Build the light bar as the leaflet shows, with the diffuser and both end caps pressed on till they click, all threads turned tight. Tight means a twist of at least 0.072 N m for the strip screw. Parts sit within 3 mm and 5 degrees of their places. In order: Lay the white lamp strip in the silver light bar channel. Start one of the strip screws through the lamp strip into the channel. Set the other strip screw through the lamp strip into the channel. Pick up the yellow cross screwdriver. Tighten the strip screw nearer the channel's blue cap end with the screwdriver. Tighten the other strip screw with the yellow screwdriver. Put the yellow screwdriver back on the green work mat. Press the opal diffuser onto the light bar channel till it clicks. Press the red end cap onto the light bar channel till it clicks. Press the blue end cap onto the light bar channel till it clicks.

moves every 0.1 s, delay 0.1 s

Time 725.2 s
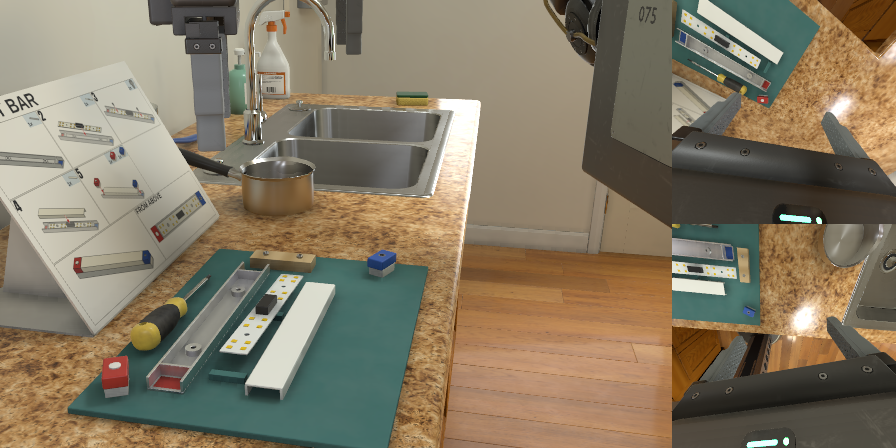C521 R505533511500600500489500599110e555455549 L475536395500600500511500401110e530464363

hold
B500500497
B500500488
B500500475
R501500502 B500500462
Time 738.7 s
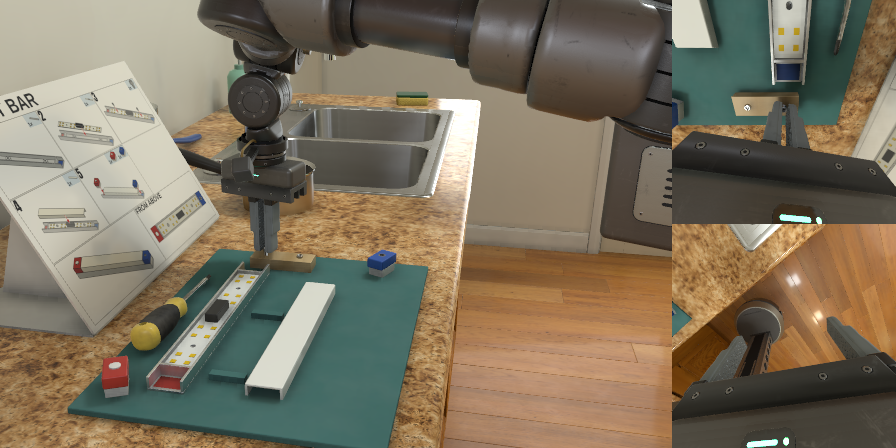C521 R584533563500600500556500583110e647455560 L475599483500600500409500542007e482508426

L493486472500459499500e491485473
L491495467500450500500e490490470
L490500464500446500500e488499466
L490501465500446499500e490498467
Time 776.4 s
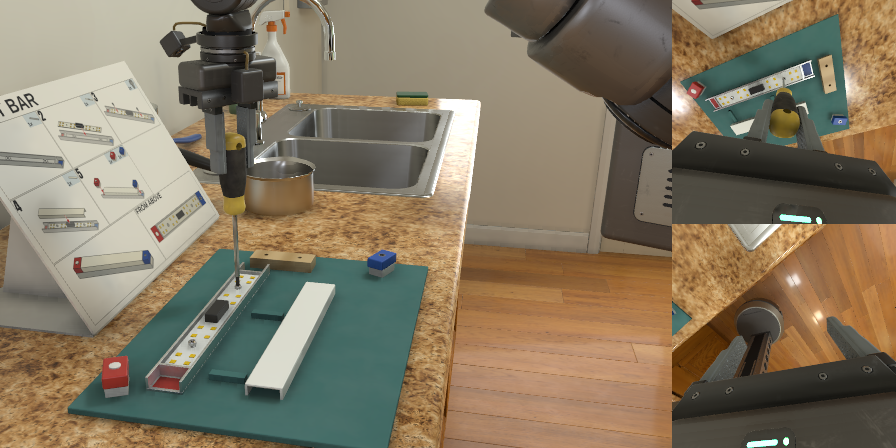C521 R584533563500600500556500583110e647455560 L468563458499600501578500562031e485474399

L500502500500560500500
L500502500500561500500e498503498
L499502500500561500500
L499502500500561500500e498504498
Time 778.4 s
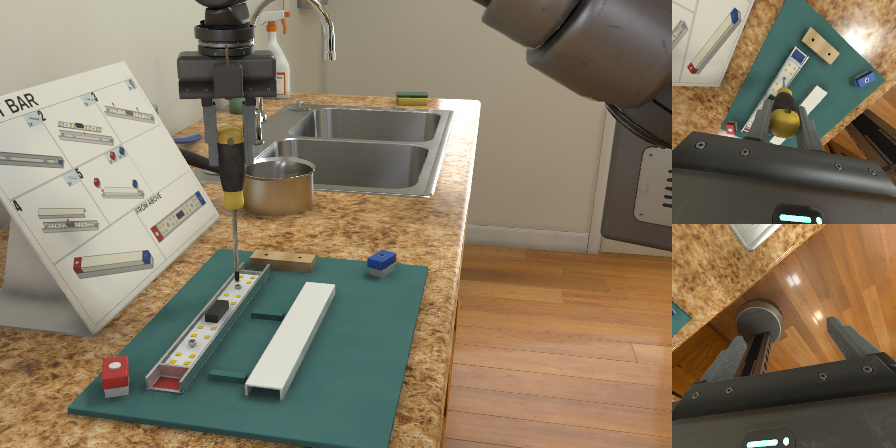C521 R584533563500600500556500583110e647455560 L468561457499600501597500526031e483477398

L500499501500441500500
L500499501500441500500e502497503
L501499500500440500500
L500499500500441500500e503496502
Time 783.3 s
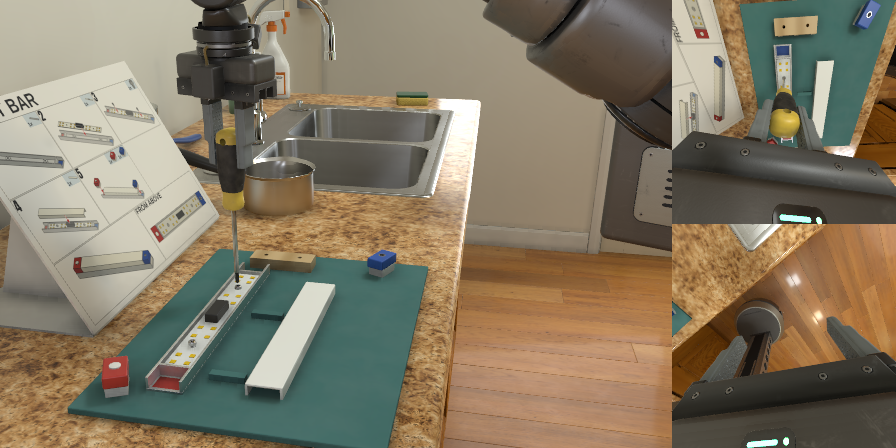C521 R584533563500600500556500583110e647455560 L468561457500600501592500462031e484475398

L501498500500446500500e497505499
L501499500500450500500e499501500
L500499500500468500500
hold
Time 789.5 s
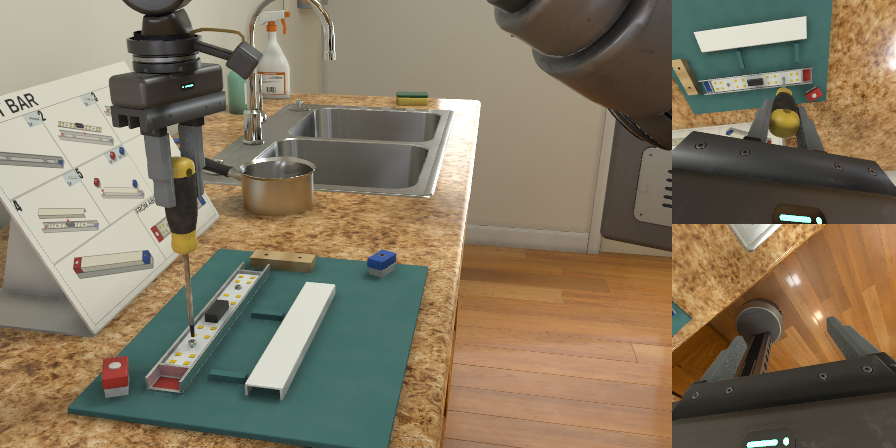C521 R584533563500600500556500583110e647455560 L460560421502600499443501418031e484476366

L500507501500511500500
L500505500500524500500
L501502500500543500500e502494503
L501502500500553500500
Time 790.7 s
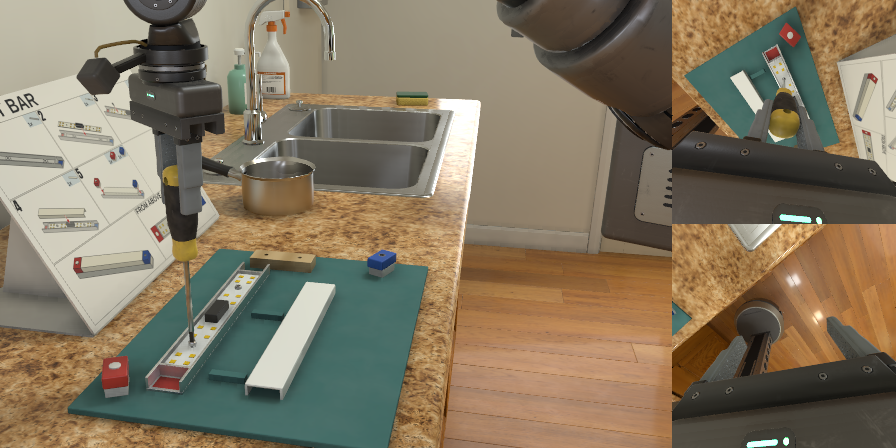C521 R584533563500600500556500583110e647455560 L460562421499600499445500584031e484475367

L500502499500556500500e499503495
L500502499500556501500
L500502499500557500500
L500502499500557500500
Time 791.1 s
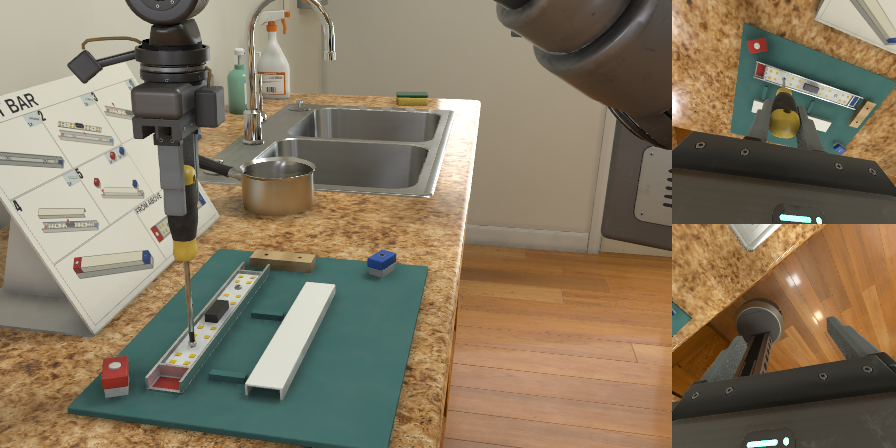C521 R584533563500600500556500583110e647455560 L460562421498600500523500597031e484475366

L500502499500556500500e498505496
L500502499500556500500
L499502499500556500500
L499502499500557500500
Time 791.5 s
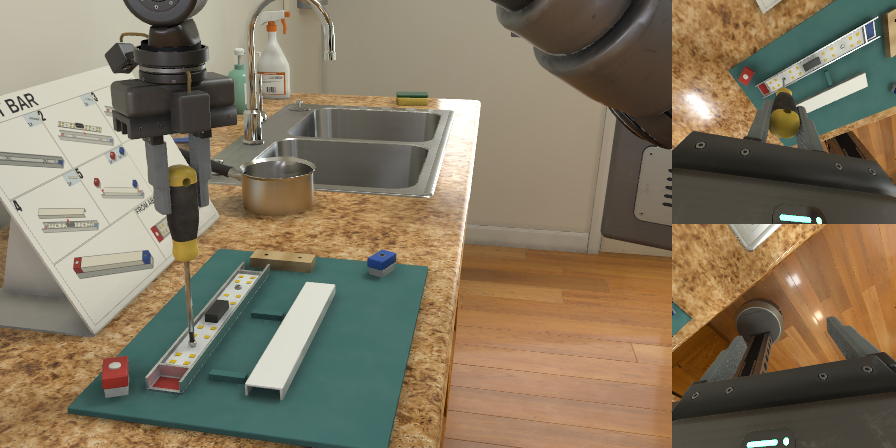C521 R584533563500600500556500583110e647455560 L460562421499600501586500550031e484476365

L500502500500556500500e499504498
L500502500500557500500
L499502500500557500500
L499502499500556500500e499501500
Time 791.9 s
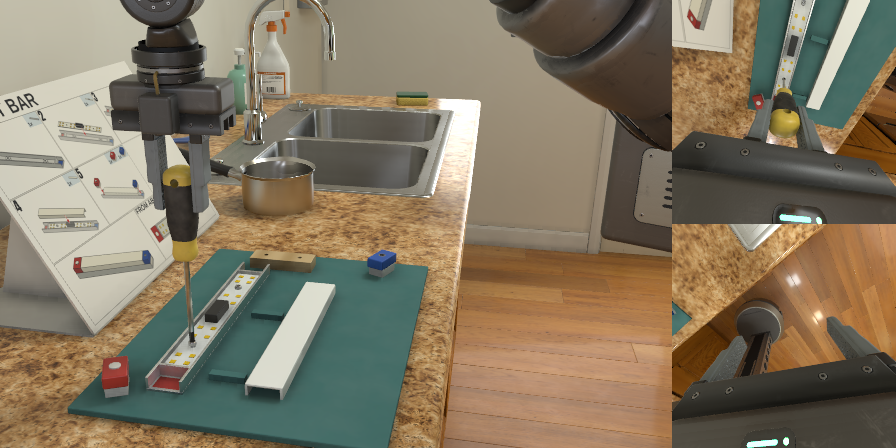C521 R584533563500600500556500583110e647455560 L460562421500600502596500471031e484476365

L500502500500556500500
L499502500500557500500
L499501500500552500500
L500498500500531500500
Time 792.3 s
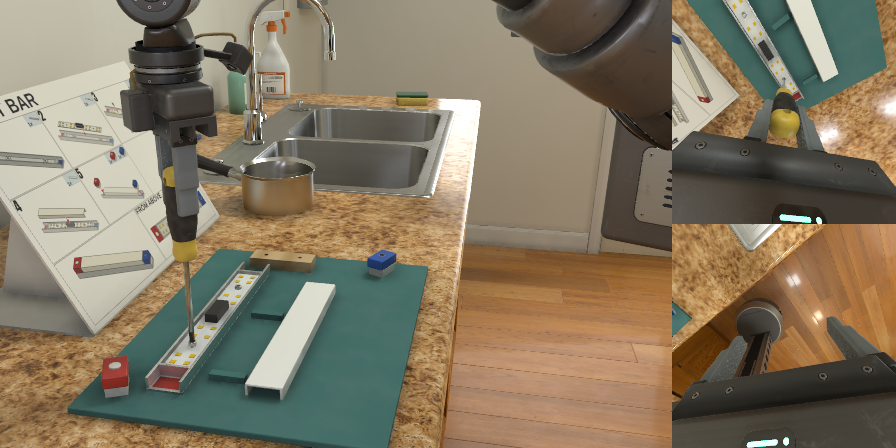C521 R584533563500600500556500583110e647455560 L460562421501600501546500411031e484475366

L500495500500505500500
L500494500500475500500
L501496499500453500500
L501499499500443500500
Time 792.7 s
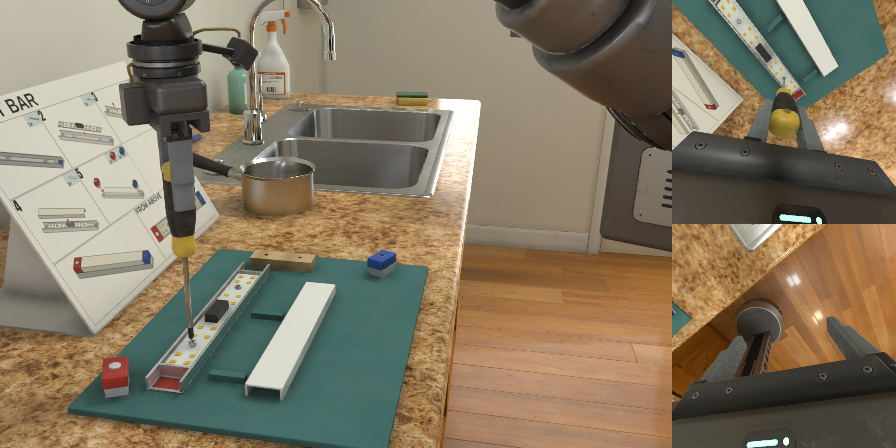C521 R584533563500600500556500583110e647455560 L460561421501600501552500414031e485475366

L500500500500442500500e498505496
L500500500501442500500e500501498
L501499500500440500500
L501499500500440500500
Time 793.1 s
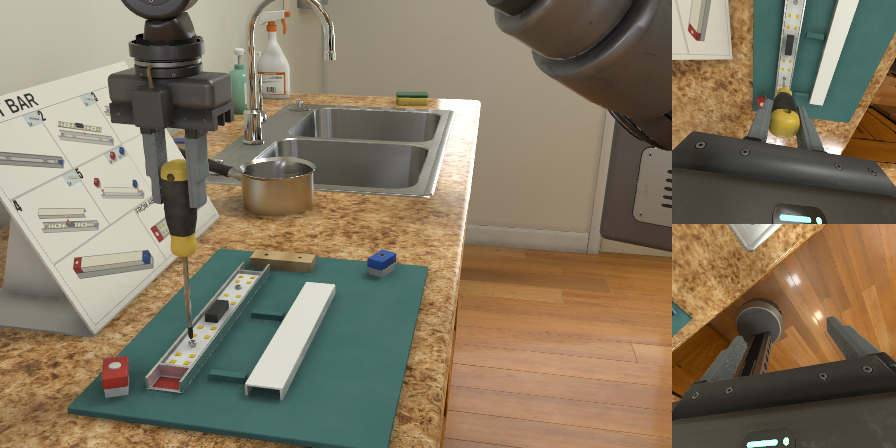C521 R584533563500600500556500583110e647455560 L460561421500600502598501481031e484477364

L500499500500441500500
L500499500501440500500e498503500
L500500501500441500500e500499502
L500499501500441500500e502494504
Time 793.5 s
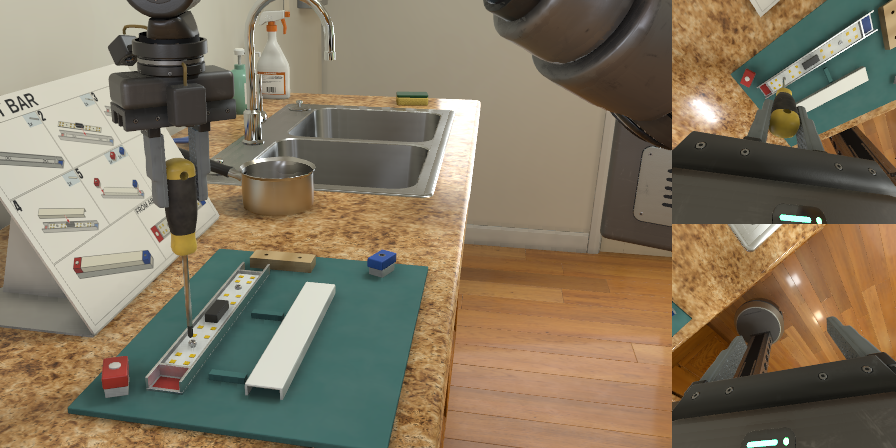C521 R584533563500600500556500583110e647455560 L460561421499600501578500563031e483479364

L501499501500441500500
L501498500500441500500e499501502
L500500500500441500500e501498503
L499500500500441500500e502494504
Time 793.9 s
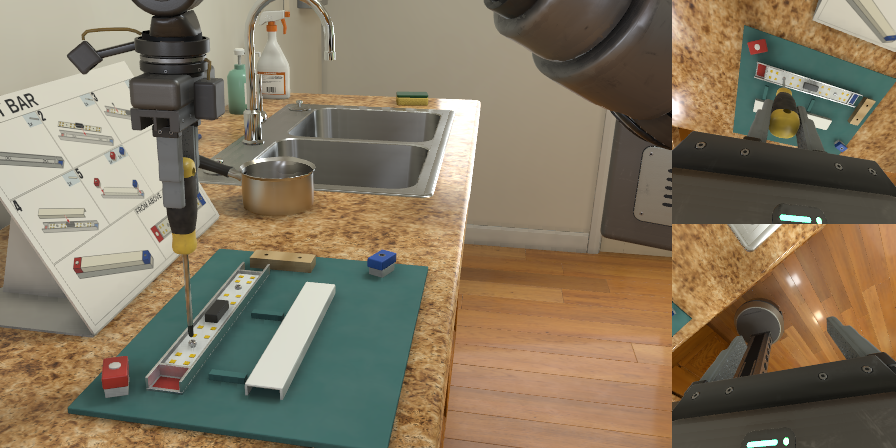C521 R584533563500600500556500583110e647455560 L460560421498600500504500600031e483478365

L500499500500441500500
L500499500500440500500e498502501
L500500500500440500500e501498502
L500499500500440500500e502496502
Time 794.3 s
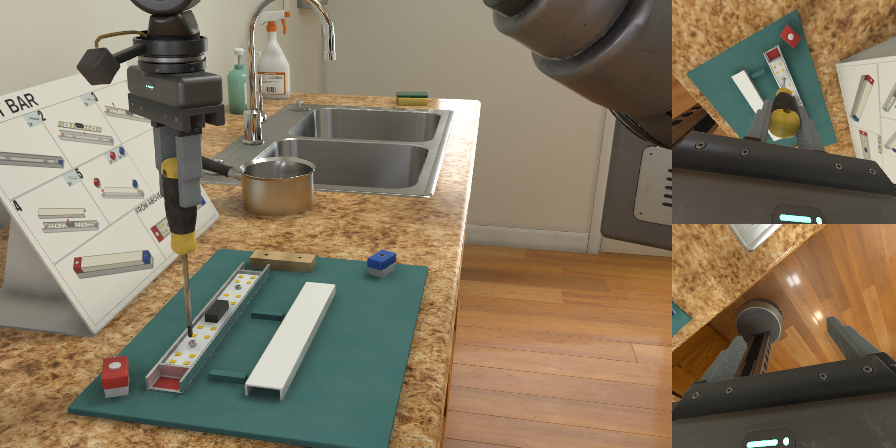C521 R584533563500600500556500583110e647455560 L460560421499600498427500569031e483478366

L500499500500440500500
L500499500501440500500e498504498
L500500499501445500500e502497498
L500499500500465500500
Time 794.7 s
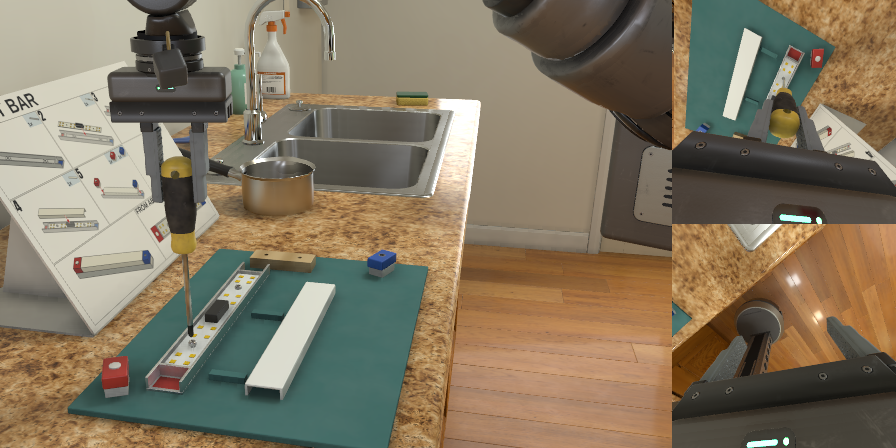C521 R584533563500600500556500583110e647455560 L460560421500600499401500490031e483478367

hold
L500499500500498500500
hold
hold
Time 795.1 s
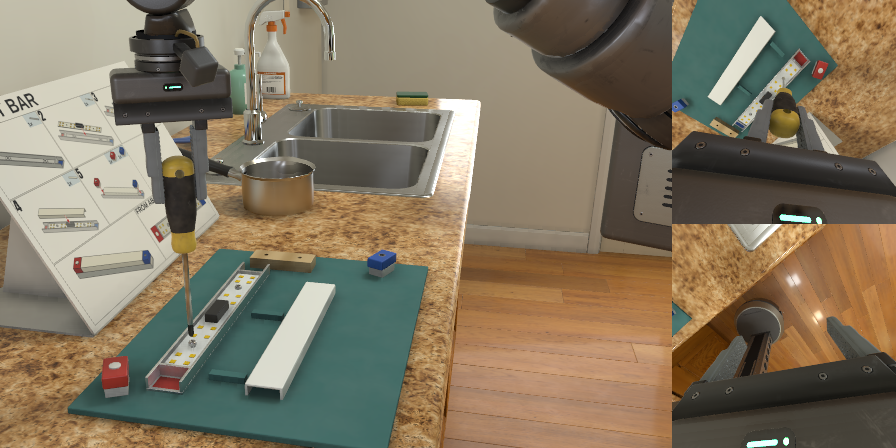C521 R584533563500600500556500583110e647455560 L460560421501600498405500469031e483476367

L500505500
L501510501500504500500
L501508501500524500500e500500502
L500503500500546500500e503494502
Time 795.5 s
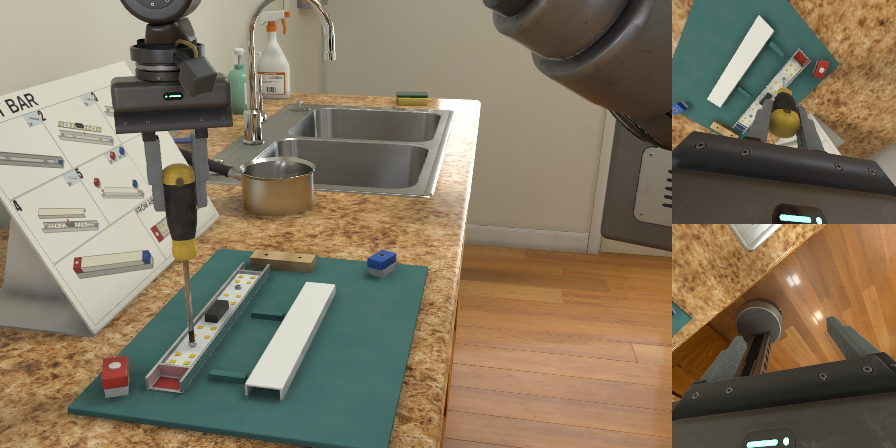C521 R584533563500600500556500583110e647455560 L460562421501600499403500475031e483478367

L500502500500557500500
L500502500500559500500
L500502500500560500500
L500502500500561500500
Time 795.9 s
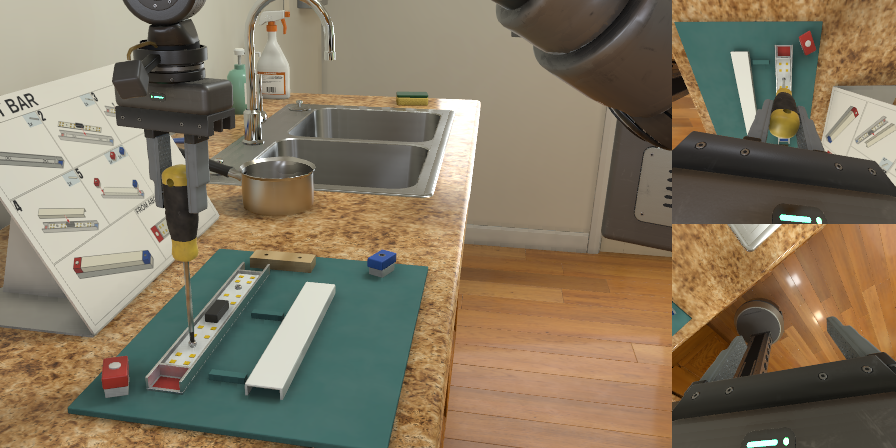C521 R584533563500600500556500583110e647455560 L460562421500600498415500552031e484475368

L500502499500560500500
L500502499500560500500
L500502499500560500500e498505495
L500502499500561500500
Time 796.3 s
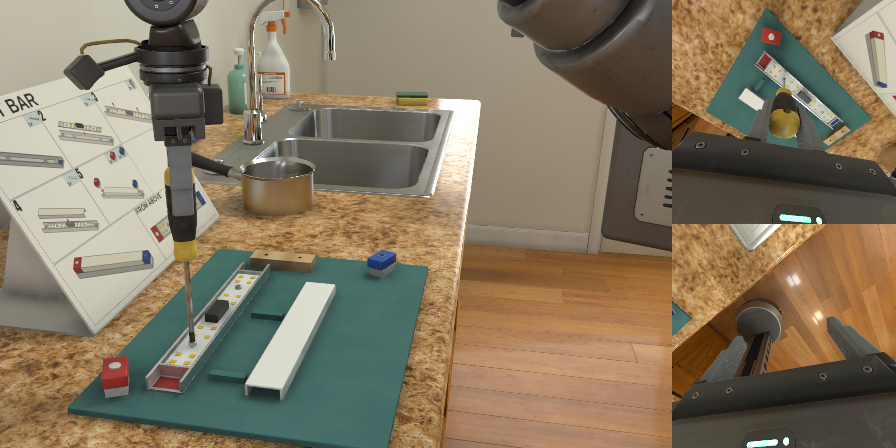C521 R584533563500600500556500583110e647455560 L460562421499600499485500599031e485474367

L500502499500560500500
L500502499500560500500
L500502499500560501500e498506495
L500502499500560500500
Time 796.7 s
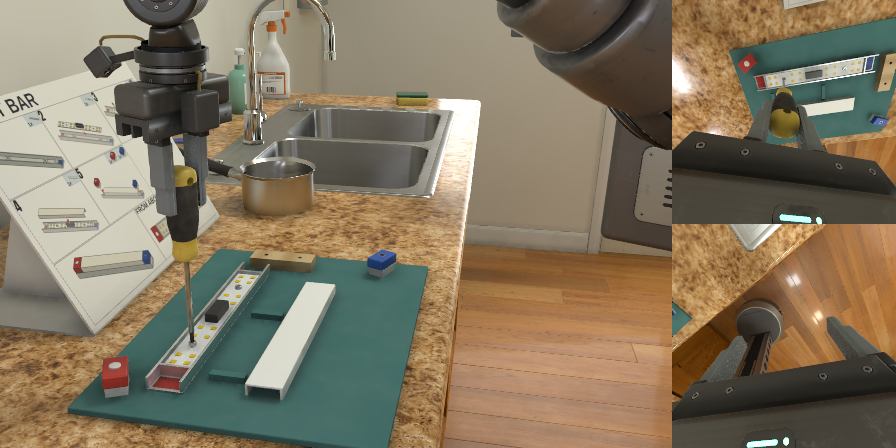C521 R584533563500600500556500583110e647455560 L460563421499600501566500575031e485475366

L499502499500560500500
L499502500500561500500e499503498
L500502500500560500500
L499502500500560500500
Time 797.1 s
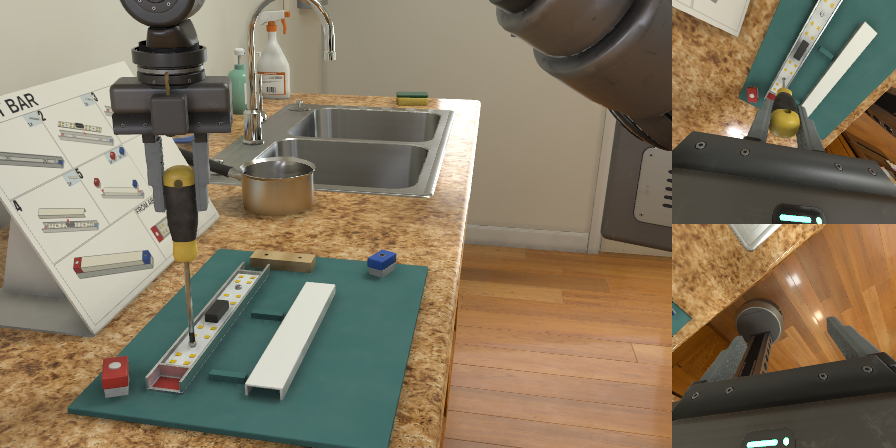C521 R584533563500600500556500583110e647455560 L460563421500600502600500499031e484476365

L499502500500560500500
L499502500500561500500e498502500
L500502500500561500500
L499501500501555500500
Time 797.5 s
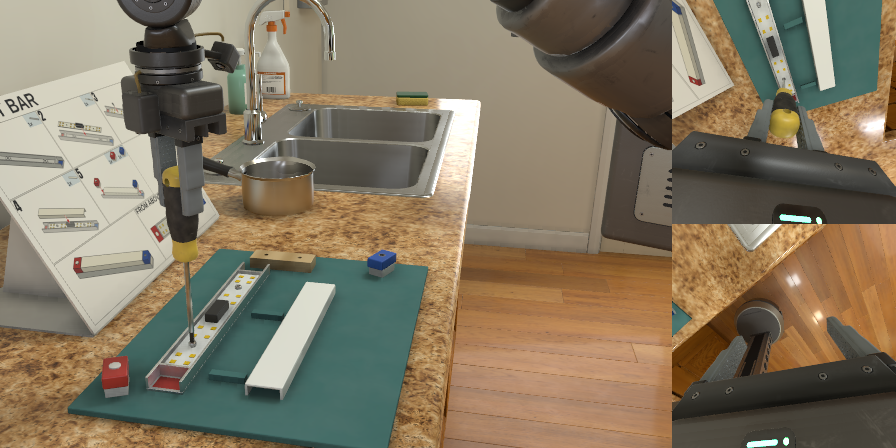C521 R584533563500600500556500583110e647455560 L460563421501600501564500423031e484476366

L500498500500534500500
L500495500500507500500
L500494500500476500500
L501496500500453500500
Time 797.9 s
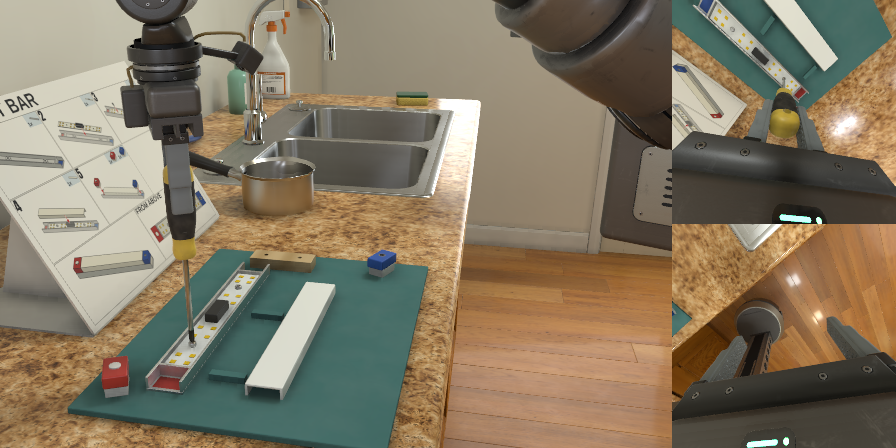C521 R584533563500600500556500583110e647455560 L460561421502600501535500406031e484475366

L501499499500443500500
L500500499500441500500e500502497
L500499500500441500500
L501499501500441500500e500501498
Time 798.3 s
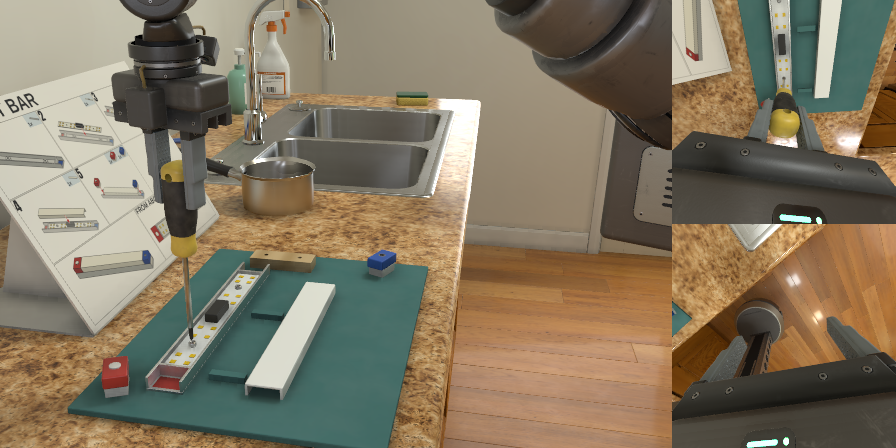C521 R584533563500600500556500583110e647455560 L460561421500600502592500461031e484477365

L501499501500440500500
L500499500501440500500
L500499500500441500500
L500500500500442500500e500500502
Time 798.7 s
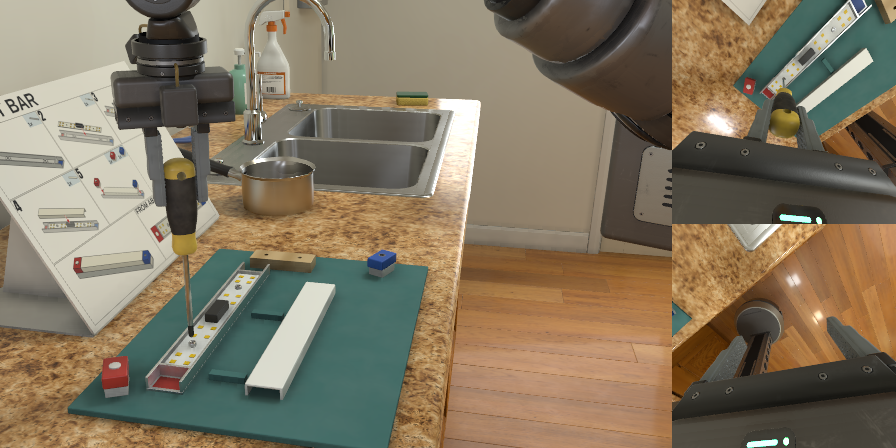C521 R584533563500600500556500583110e647455560 L460561421499600502590500545031e483479364

L500499500500441500500e503493504
L501499501500441500500
L501499501500440500500e499500503
L500500500500440500500e500497504
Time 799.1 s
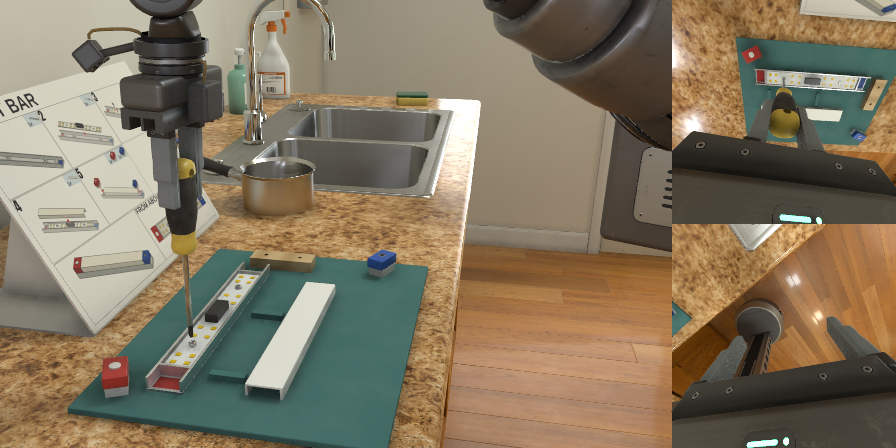C521 R584533563500600500556500583110e647455560 L460561421498600500526500596031e483478365

L499499499500440500500e502494504
L500499500500441500500
L500499500500441500500
L500499500500441500500e501497503
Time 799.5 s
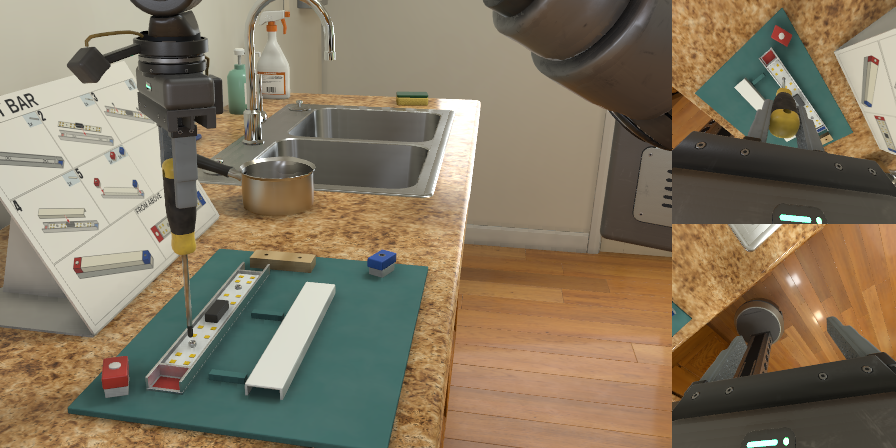C521 R584533563500600500556500583110e647455560 L460560421499600499444500583031e483477366

L500500500500441499500e502494503
L500499500500441500500
L500499500500441500500e498504499
L500500499500445500500e502497500
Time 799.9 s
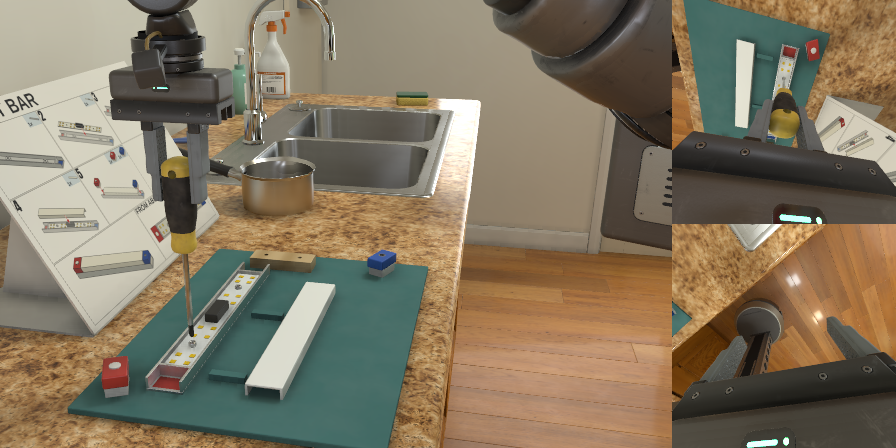C521 R584533563500600500556500583110e647455560 L460560421500600498401500512031e483477367

L500499500501464500500
L500499500500486500500
hold
L500500500500500500500
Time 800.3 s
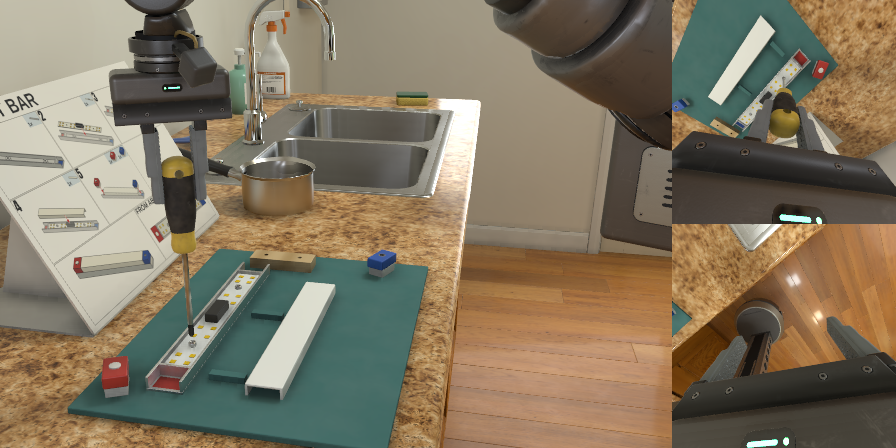C521 R584533563500600500556500583110e647455560 L460560421501600498405501470031e483477367

hold
L500503500500499500500
L501508500
L501509500500511500500
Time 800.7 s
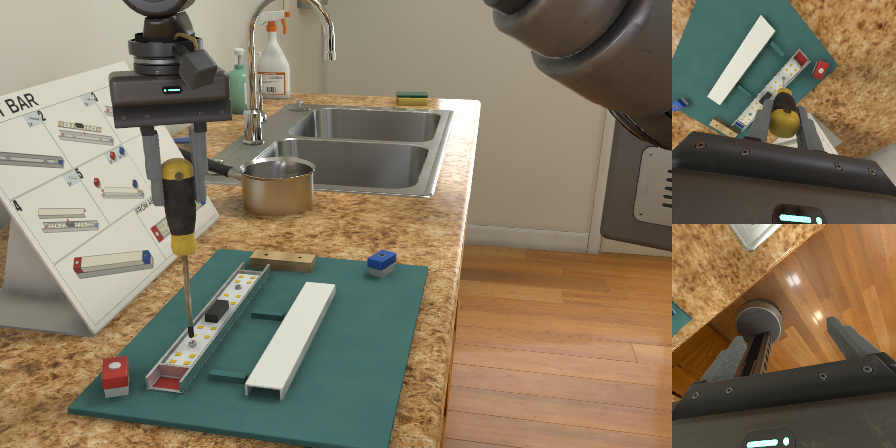C521 R584533563500600500556500583110e647455560 L460561421501600498405501469031e483477367

L501505500500535500500e501497502
L500502500500553500500e503493504
L500502500500559500500
L500502500500561500500
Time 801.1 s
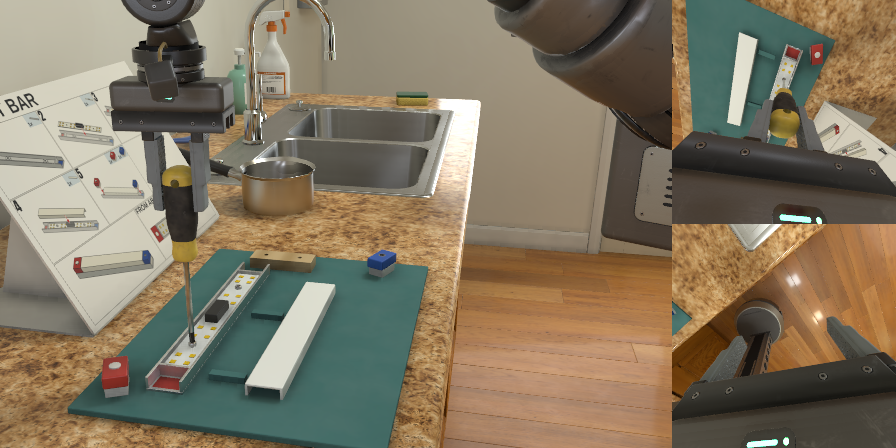C521 R584533563500600500556500583110e647455560 L460563421500600498402500521031e483476368

L500502500500561500500
L500502500500561500500
L500502500500560500500
L500502500500561500500
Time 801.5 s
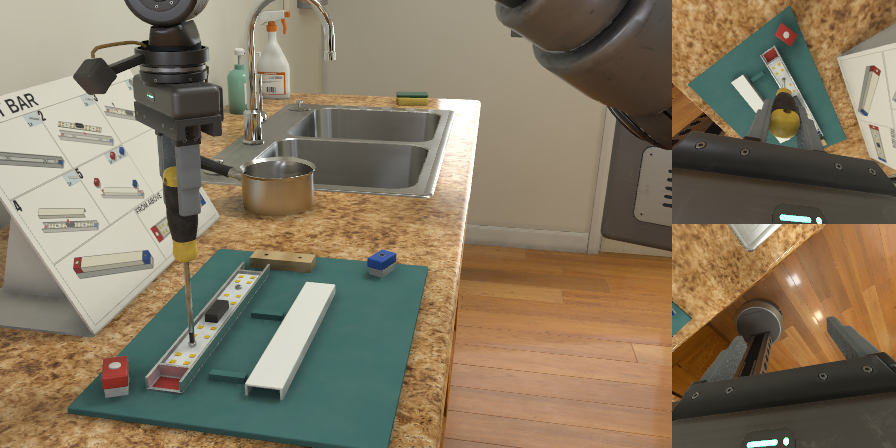C521 R584533563500600500556500583110e647455560 L460563421499600499453500588031e484475368

L500502499500560500500e498506494
L500502499500560500500
L500502499501561500500
L500502499501561500500
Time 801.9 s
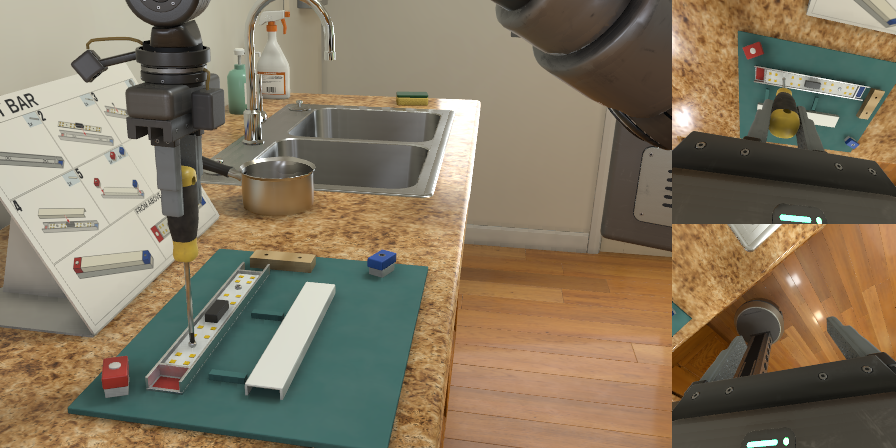C521 R584533563500600500556500583110e647455560 L460563421498600500537501593031e484475366

L500502500500560500500e498505496
L500502500500560500500
L499502500500561500500
L499502500500561500500e499503497
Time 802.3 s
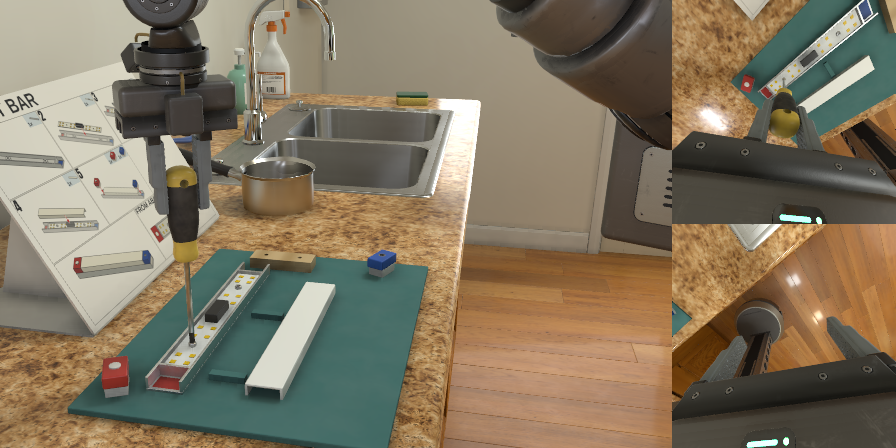C521 R584533563500600500556500583110e647455560 L460563421499600501595501532031e484476365

L500502500500561500500
L499502500500561500500
L499502500500561500500
L499502500500560500500e498503500
